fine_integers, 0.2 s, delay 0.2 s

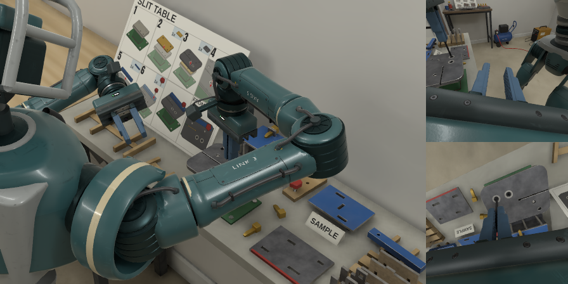R 459 -163 168, 0 0 -100, 41 91 0, 4. L 410 54 166, -54 -81 -23, -78 58 -23, 26. Base. Camera -498 -694 1070, 67 40 -62, 52 -86 0
45851,-16267,16772,-6526,-30729,-23,432,41025,5440,16570,6884,-17568,8601,2640,0,0,0

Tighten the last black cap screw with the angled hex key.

45860,-16110,16726,8604,-30199,-1,16,41017,5446,16564,6896,-17555,8606,2640,-11,7,-1
